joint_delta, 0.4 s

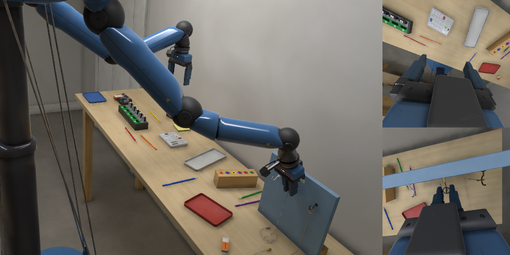R joints 51 40 49 14 -72 -39, 527 -687 211, 36 -9 -93, -24 -97 0, 18. L joints -20 47 68 0 -115 20, 638 14 365, 0 0 -100, 0 -100 0, 94. Torso joints 845. Base. Camera -538 -1138 912, 68 60 -43, 70 -70 12

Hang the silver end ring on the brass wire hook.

R504488505514524490496 L500500499500500500500 B500500500
